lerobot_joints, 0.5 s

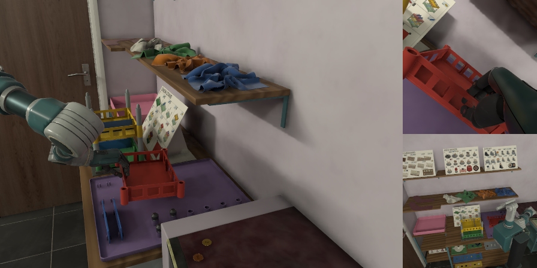R joints 65 70 -123 135 -25 -84 120, 402 -250 124, 43 -12 -89, 86 -26 45, 0, tips 16 37 124, 21 53 125, 4 50 125, -12 47 122, -28 61 109. Torso joints 765. Base. Camera -66 -1144 679, 64 67 -38, 73 -69 1
{"j1.pos": 64.6, "j2.pos": 70.4, "j3.pos": -123.1, "j4.pos": 135.4, "j5.pos": -25.4, "j6.pos": -84.4, "j7.pos": 119.8, "grip.pos": 0, "thumb_x.pos": 16.3, "thumb_y.pos": 36.9, "thumb_z.pos": 123.9, "index_x.pos": 21.5, "index_y.pos": 52.9, "index_z.pos": 124.7, "middle_x.pos": 3.8, "middle_y.pos": 49.9, "middle_z.pos": 124.7, "ring_x.pos": -12.1, "ring_y.pos": 47.2, "ring_z.pos": 121.7, "little_x.pos": -27.6, "little_y.pos": 60.6, "little_z.pos": 109.5, "t1.pos": 765.4, "forward.pos": 0.0, "left.pos": 0.0, "turn_left.pos": 0.0}

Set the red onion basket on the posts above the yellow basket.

{"j1.pos": 64.5, "j2.pos": 70.3, "j3.pos": -123.1, "j4.pos": 135.7, "j5.pos": -25.8, "j6.pos": -84.9, "j7.pos": 119.7, "grip.pos": 0, "thumb_x.pos": 16.5, "thumb_y.pos": 51.8, "thumb_z.pos": 118.1, "index_x.pos": 20.5, "index_y.pos": 44.1, "index_z.pos": 121.3, "middle_x.pos": 4.1, "middle_y.pos": 47.0, "middle_z.pos": 123.2, "ring_x.pos": -12.1, "ring_y.pos": 47.1, "ring_z.pos": 121.7, "little_x.pos": -27.5, "little_y.pos": 58.9, "little_z.pos": 108.9, "t1.pos": 823.1, "forward.pos": 0.0, "left.pos": 0.0, "turn_left.pos": 0.0}
